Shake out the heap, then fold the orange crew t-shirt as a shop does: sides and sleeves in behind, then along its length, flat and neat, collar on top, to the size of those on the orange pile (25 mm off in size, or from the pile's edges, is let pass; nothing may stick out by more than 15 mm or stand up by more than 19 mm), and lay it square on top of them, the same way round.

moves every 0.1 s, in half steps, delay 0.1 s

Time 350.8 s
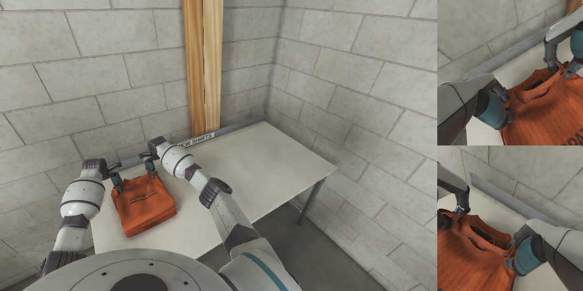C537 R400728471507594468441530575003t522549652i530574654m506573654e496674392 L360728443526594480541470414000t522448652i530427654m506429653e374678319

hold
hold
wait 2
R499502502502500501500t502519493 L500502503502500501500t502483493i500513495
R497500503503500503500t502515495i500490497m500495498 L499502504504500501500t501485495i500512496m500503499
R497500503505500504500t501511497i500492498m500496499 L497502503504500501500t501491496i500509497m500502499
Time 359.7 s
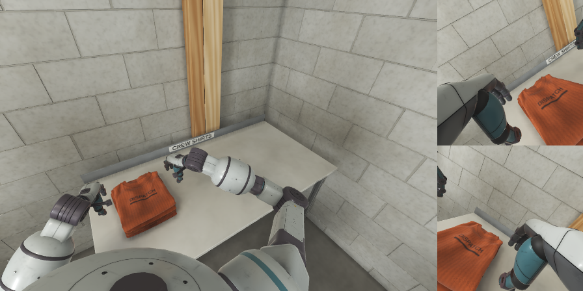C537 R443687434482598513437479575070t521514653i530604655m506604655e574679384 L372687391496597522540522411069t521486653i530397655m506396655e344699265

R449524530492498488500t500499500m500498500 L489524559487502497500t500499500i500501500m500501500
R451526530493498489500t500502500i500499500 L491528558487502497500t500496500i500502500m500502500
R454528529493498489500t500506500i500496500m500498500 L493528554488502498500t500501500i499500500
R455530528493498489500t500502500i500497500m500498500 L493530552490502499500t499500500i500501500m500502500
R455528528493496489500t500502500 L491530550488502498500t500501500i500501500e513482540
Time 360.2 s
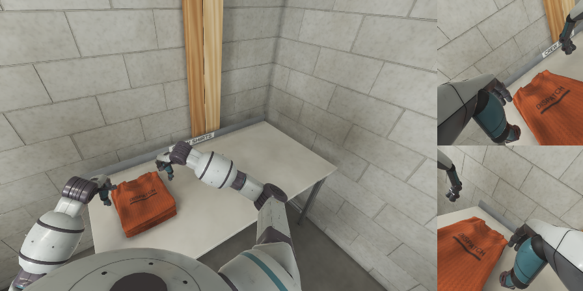C537 R430693442493600504434492575063t521517653i530601655m506601655e555681390 L370694406498599510538510408062t522482653i530400655m506399655e349695279

R457530526493496489500t500499500i500499500m500498500 L491532550488504498500t500499500i500502500m500502500
R460532526493498489500 L491532548491502498500t500497500i500502500
R461538524494500492500 L494538545493502499500t500499500i500501500
R461538524498500496500 L491538545
R462540523 L494540545500500500500t500501500
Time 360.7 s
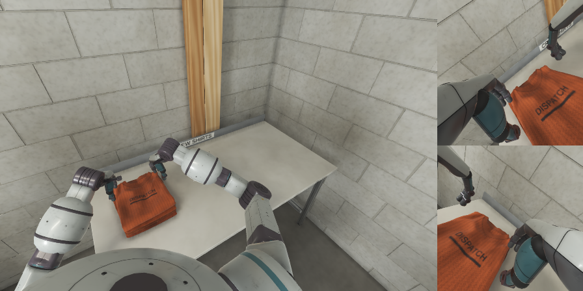C537 R420702449502600496432504573060t521518653i530598655m506599655e539680393 L368702418500600500536500407059t521481653i530402655m506402655e353691290

R463546521e470508498 L493546542
R466550521 L493550539
R473554519 L494554532
R480554514 L495556525
R489552509 L496552515
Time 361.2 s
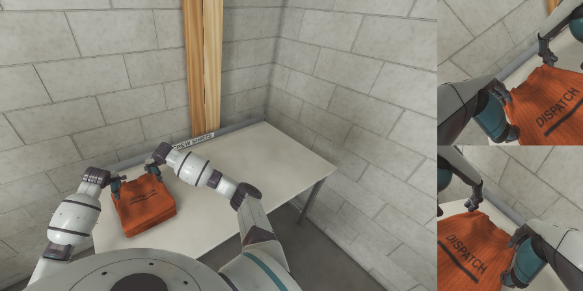C537 R411714455503600496432505573060t521518653i530598655m506599655e530683393 L366714429500600499536499407060t521482653i530402655m506402655e359693296

R495548506 L496548507
R497540503 L499540504
R499530502 L499530502
R500516500 L500516500
R500506500
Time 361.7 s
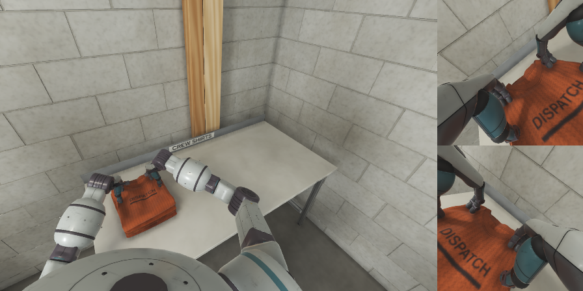C537 R409725456503600497432504573060t521518653i530598655m506599655e528687391 L366726431500600499536499407060t521482653i530402655m506402655e362696296

L500502500
hold
hold
hold
R497500500
hold
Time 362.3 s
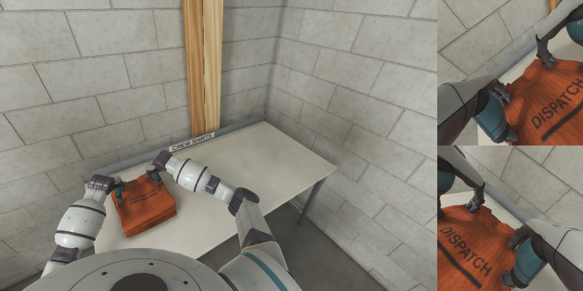C537 R409726456503600497432504573060t521518653i530598655m506599655e528688390 L366727431500600500536500407060t521482653i530402655m506402655e362697295

hold
hold
R502502501
hold
hold
R499500502
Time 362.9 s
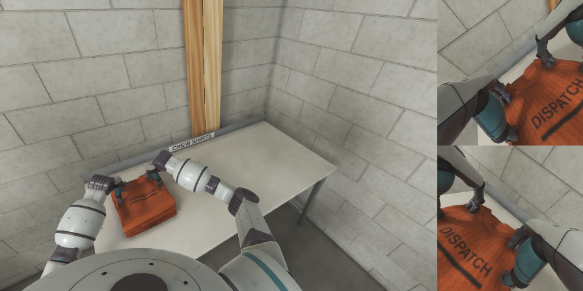C537 R409726456503600497432504573060t521518653i530598655m506599655e528688390 L366727431500600500536500407060t521482653i530402655m506402655e362697295

R496500505 L497500503
R495500506 L496500505
R495500506 L495500506
R495502509 L495502506e496492505
R495502509 L495500506
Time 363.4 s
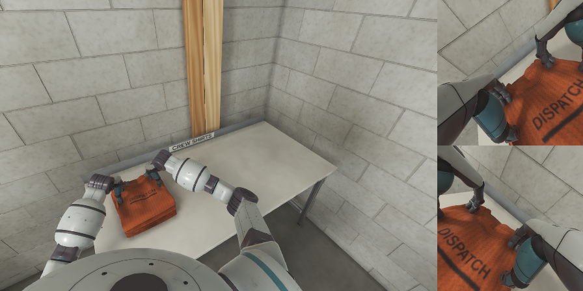C537 R408726458503600497432504573060t521518653i530598655m506599655e527687391 L365727432500600500536500407060t521482653i530402655m506402655e362696296

R495500509 L495500506
R494500510 L496500507
R494500510 L494500508
R492500509 L494500508
R492500509 L494500508
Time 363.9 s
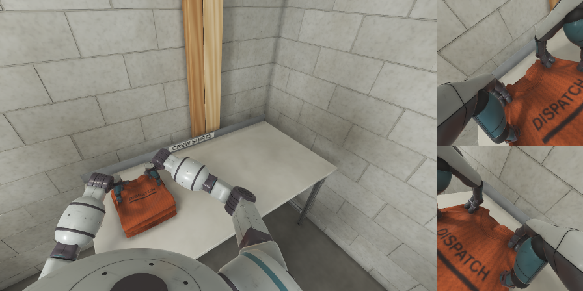C537 R407727460503600497432504573060t521518653i530598655m506599655e524687391 L364727434500600500536500407060t521482653i530402655m506402655e362695297

R492500509 L495500506
R495502509 L495500506
R496500507 L496502505
R498502506 L496502505
R496500505
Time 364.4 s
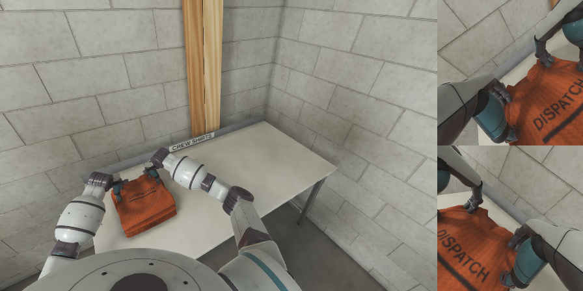C537 R406726462503600497432504573060t521517653i530598655m506599655e522686391 L362727435500600500536500407060t521482653i530402655m506402655e363694299

R497502503 L497500503
R499500502 L499500502
Rt500501500
hold
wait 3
R499502502495500496500 L499502502494500498500i500499500
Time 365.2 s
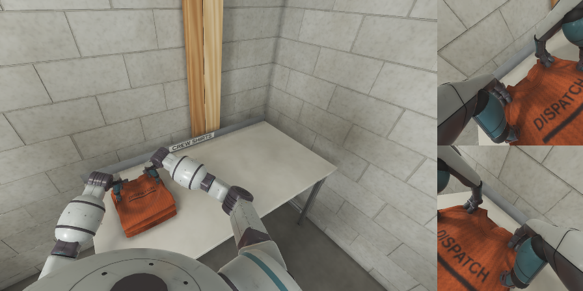C537 R405727463503600497432504573060t521517653i530598655m506598655e521686391 L362727436500600500536500407060t521482653i530402655m506402655e363694299

R497504503491500492500 L499504502490500497500t500501500m500499500
R496504505491500489500 L499504504488500495500
R497506503492500491500t500499500i500502500m500501500 L499504504488500495500t500502500i500499500m500498500
R499502502494500495500m500502500 L499500504493500496500i500498500
R499502502t500499500 L499500504
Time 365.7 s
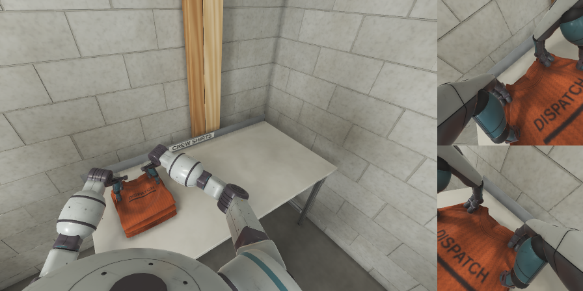C537 R405727463509599490433513573061t521517653i530599655m506599655e516683392 L362727436503600491536490407062t521484653i530401655m506400655e364691303

R497500503t500497500i500504499m500503499 L497502503498498499500t500502500i500496500m500497500
R496500505501502498500t500499500i500503499m500502499 L497500503t500501500i500497500
Rt500497500i499506500m500504500 L498500506t500503500i500495500m500495500
R496502505t500499500i499504500 L498500506t500502500i500498500m500497500
Rt500497500i500506500m500505500 L499500504500498500500t500504500i500498500m500495500
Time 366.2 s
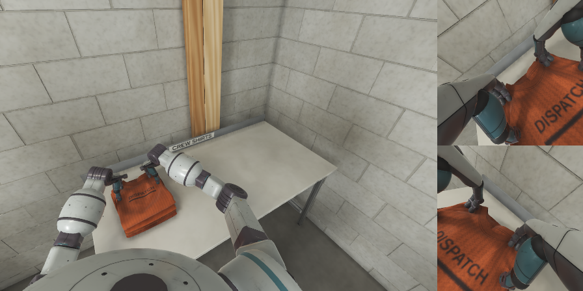C537 R405727464510599490433514573068t521514653i530603654m506603654e514683392 L362727437504599490536489407069t521486653i530396655m506396654e365689305

R499500504i500504500m500503500 L497500503t500502500m500497500
R499500504498502499500t500496500i500506500m500505500 L497500503t500503500i500498500m500495500
R496500505t500498500m500503500 L497500503m500497500
R496502505t500497500i500505500m500505500 L499500504497498500500t501503500i500497500
R497502503500502500500 L497500503
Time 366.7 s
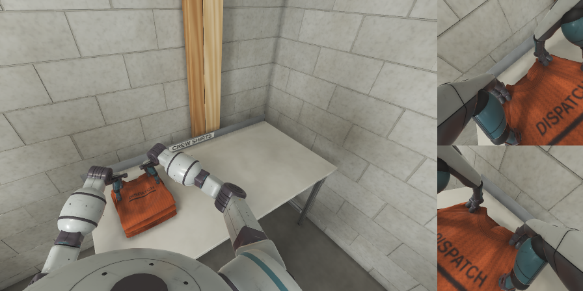C537 R404727465510599489434515574077t521510653i529608654m506608654e513682392 L361727437504599490537489408077t521490653i530394655m506391654e365689306

Lt500502500
Lt500501500m500501500
Ri501501501 L499502502
Rm500501501
Rm500500501
Rt500503500i500499500 L500500500
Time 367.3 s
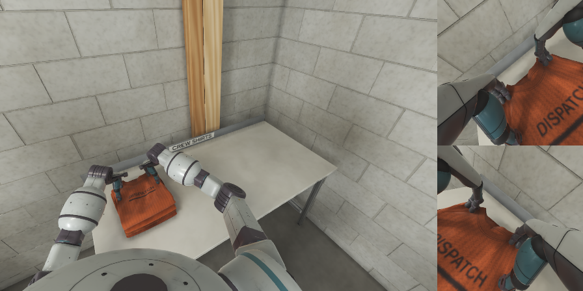C537 R404727465510599489435515574081t521508653i530610655m506610655e512682392 L361727438504599489538488408079t521492653i530392655m506392654e366688307

R500500500t501507500i500496500m500498500 L500498500
R500486500502500501500t501510500i500495500m500497500 L498486499503500500500
R501472498503500503500i500495500e515490507 L500470497t500499500
R504458495506500505500t500504500m500497500e525488508 L502456494504500501500i500501500m500501500
R509452492508500506500m500497500 L506448492505502504500t500498500i500502500m500502500
R513454485506500508500t499499500 L509452487507502504500t500498500m500501500
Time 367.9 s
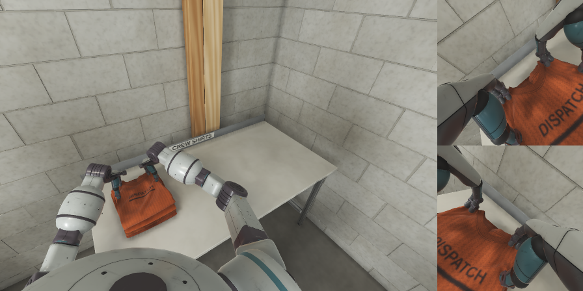C537 R404722465508599492434511575067t522517653i530604655m506606655e515681394 L361722437504600491538490408079t521491653i530392655m506392654e364687306

R518462479506500508500t499497500 L512462479507502504500t500493500i500504500m500502500
R524468468506500508500t500495500 L517470465507500504500t500497500i500503500m500503500
R534470460508498506500t500498500m500498500 L523470454509500502500t500496500i500503500m500502500e474518457
R540474450506498505500t500501500i500501500m500499500 L529472444509502502500t500491500i500507500m500504500
R545476444505498507500t500506499i500498499m500498499 L533476436507502504500t500498500i500503500m500503500
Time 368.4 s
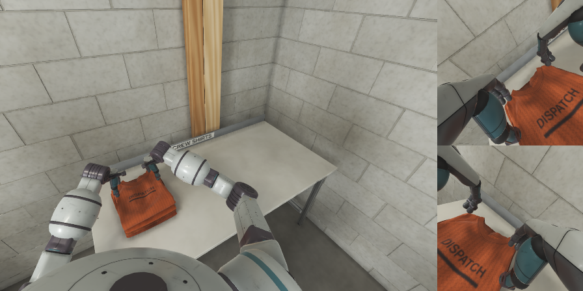C537 R409712458501600499434501575069t521514653i530604655m506604655e528682393 L364712431500600499537499407070t522486653i530397655m506396654e359690298

R546480439505498507500t500502500m500497500 L537482432507502504500m500501500
R547484438505496507500t500501500i500496500m500495500e574508490 L539486433506502502500t500497500i500503500m500502500
R543490440506496505500t500501500i500499500m500499500e570504489 L539490436506502502500t499500500i500502500
R541494443506498505500t500506500i500496500m500499500 L536494439506500502500t500498500i500502500m500505500
R538496446503500505500t500502500i500497500m500498500 L535498440506500502500t500498500i500502500m500501500
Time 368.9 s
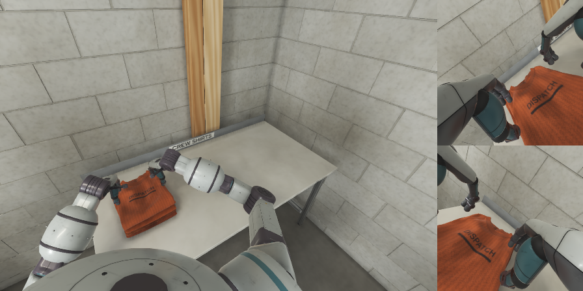C537 R420707443495600506432492573062t522518653i530601655m506599655e547685390 L373706414497600507536508407060t521481653i530403655m506399655e354698284

R537498447503500505500t500501500i500498500m500498500 L535500443506500502500t500499500i500501500m500501500e489520454
R534498448503498505500t500506500i500495500m500496500 L535500446506500502500t500499500i500501500m500503500
R532500446505498504500t500501500i500497500 L535500446506500502500t500497500i500502500m500502500
R532500446505500504500t500501500i500499500m500499500 L535498443506502502500t500499500i500501500
R532500446503500505500t500504500i500497500m500498500 L535500443506502502500t500498500i500503500m500503500
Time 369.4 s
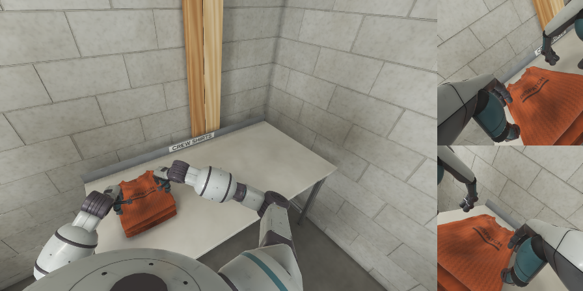C537 R429706429490599511432485572051t522524653i530595655m506596655e561688385 L382706399494599514535515408055t522480653i530404655m506403655e351704272

R531500451503500505500t500499500i500499500m500499500e547496485 L534500448504500501500t500497500m500502500
R526500457503500503500t500503500i500497500m500498500 L532502453504500501500t500499500i500501500m500501500
R521500466502500501500t500499500i500499500 L525502464503500503500i500501500m500501500e498506475
R514500475502500501500 L518502473502500501500t500496500i500503500m500502500
R507500485m500499500 L509500487t500499500i500501500m500501500
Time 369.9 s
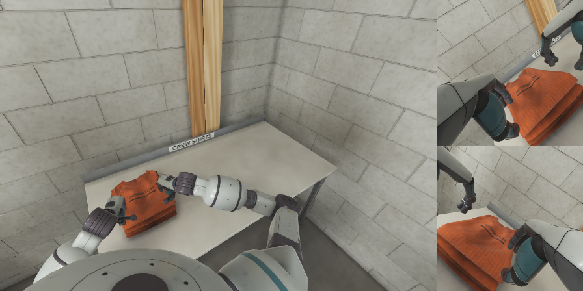C537 R436706416486598515433480572048t522525653i530592655m506594654e572688380 L390705386492598520535521409051t522477653i530407655m506405654e351708262

Lm500501500
hold
Li500499500
R499502502
R499506502 L503506500
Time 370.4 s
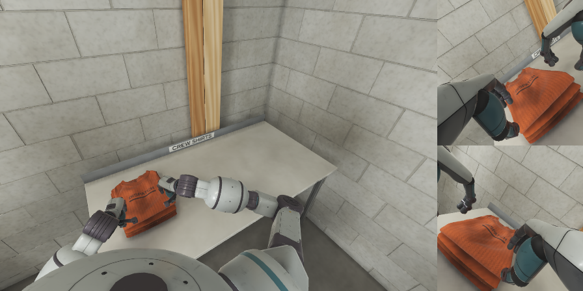C537 R437706415486598516433479571048t522524653i530592655m506593654e573688380 L391706385493598520535521409048t522476653i530408655m506407654e351708261

R499510502 L504512501
R497516503498500499500 L505520504497500500500
R498520506 L506524505
R496524507497500497500 L508528506497500497500
R498526506 L508530506497500497500
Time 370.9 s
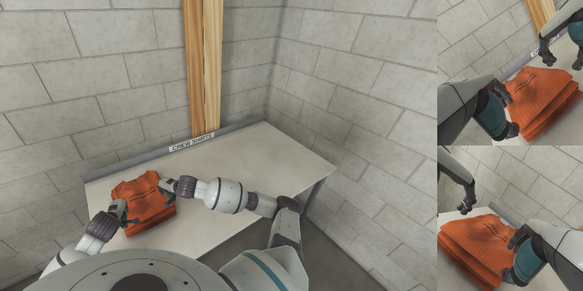C537 R436709415487598515433480572048t522524653i530592655m506593654e573689379 L392709385493598519535520408048t522476653i530407655m506407654e352710261

R496524505497500497500 L506528505
R497526503 L507530504497500500500
R497526503498500499500 L506528502496500499500
R499530502498500499500 L505528504
R499530502498500499500 L503526503
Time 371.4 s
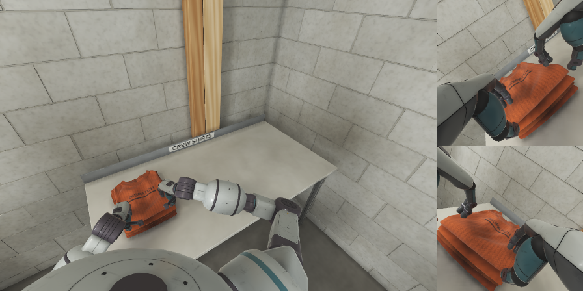C537 R436715416488599512433483572048t522524653i530592655m506593654e572691378 L394717386494599516535517408048t522476653i530407655m506407654e354712261

R500530500 L502526501e502506494
R500528500 L502524501e501504493
R500530500 L502526501e504506493
R500530500 L502526501e505508491
R500532500 L500528500498498499500e505508491
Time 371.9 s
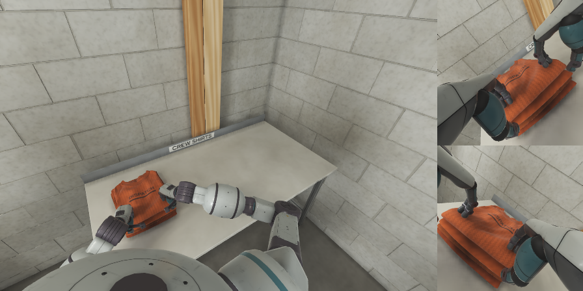C537 R435723416489599512433484572048t522524653i530592655m506593654e572694376 L395723387494599515535516408048t522476653i530407655m506407654e355714259

R500528500 L500526500
R500524500 L500524500500500500500
R501522498 L501522498
R501516498 L501516498i500501500m500501500
R500512500 L501514498
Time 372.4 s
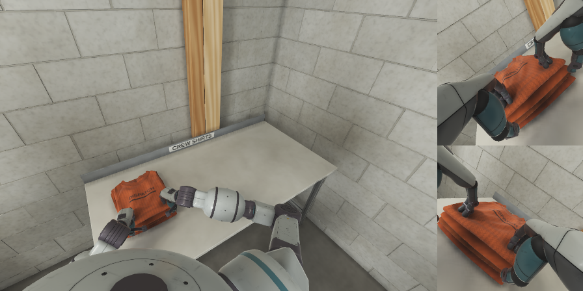C537 R436730416489599512433484572048t522524653i530592655m506593654e573696374 L395729387494599515535516408049t522476653i530407655m506407654e356716257

hold
Rm500499500 Li500502500
Ri500499500
Rm500498500
R501508498 Lm499502500
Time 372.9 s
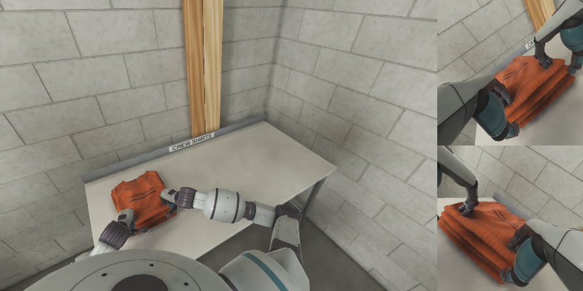C537 R436730416488599513433483572049t522524653i530593655m506593654e573697374 L395730386494599516535517408049t522476653i530407655m506407654e357716256

R503508497497500497500i500499500
R503508497 L501510498i501502500
R504508495i500498500
R504508493 Li501503500
R504508493i500497500 L501508498
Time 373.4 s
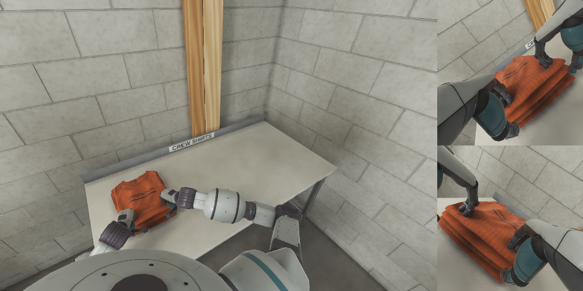C537 R436730416488599512433483572049t522524653i530594655m506594654e573696374 L395730386494599516535517408049t522476653i530407655m505407654e357716256

R504508493m500497500 L503510497m501503501
R505508491
R505508491i500496500m500496500e506494502 Li500503499
R505510491 L503510497
R505510494 Lm500503499
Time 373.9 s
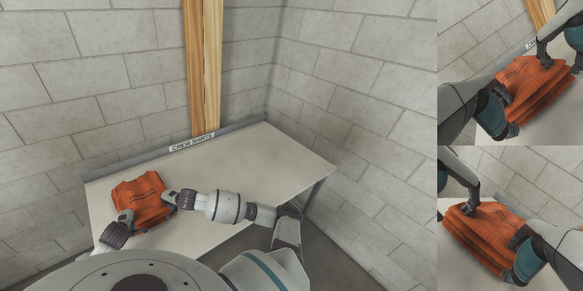C537 R437730414488599513433483572049t522524653i530593655m506594655e575696373 L395730386494598516535517408048t522476653i530408655m506407655e357717256

R505510494m500495499
R504510493i501496499 Li499501500
R504510493m500494499
hold
hold
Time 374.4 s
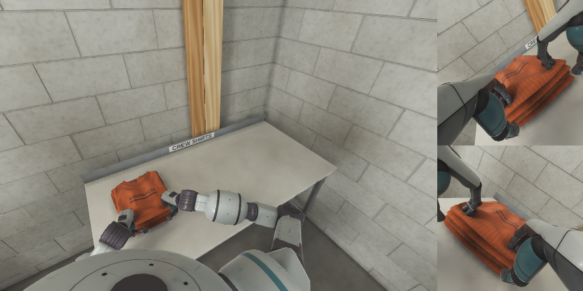C537 R437730413488599513433483572048t522524653i530592655m506593655e575696373 L396730386494599516535517408048t522476653i530408654m506407655e357717256

L500510497
Ri500498500 Li500501501
hold
R501506498i499499500 L501508498m500503499
R501496498 L501498498
R501482498 L498486499
R502466501 L498472499i500502499
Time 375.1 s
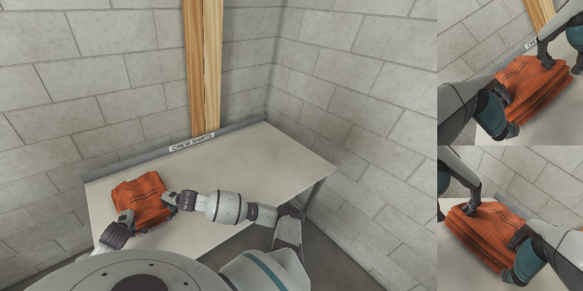C537 R438730412489599512433483572047t522524653i529591655m505591655e575696373 L396729386494599516535517408048t522476653i530407655m506408654e357717256

R499454502 L497462497
R496452505503494500500i500501500m500501500 L495462496i500499500m500499501
R491458508507486498500m500503500 L494466495m500498501
R480464517508480496500 L494472492e486484504
R470466527507478498500m500502500 L491474489
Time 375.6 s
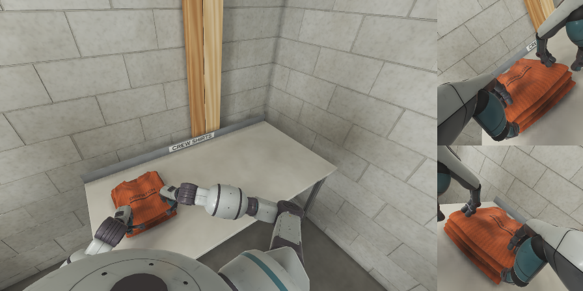C537 R437719413489598514429483569046t522524653i529591655m506590654e574692377 L395721385494599515535516408047t522476653i530408655m506409655e355714258

R460468534507478498500 L488476487m500499500
R455470538507480498500t500501500 L489478485
R452474541508480499500 L489480485
R448478543508478499500e458482525 L487482484
R450484544508478499500 L489482482
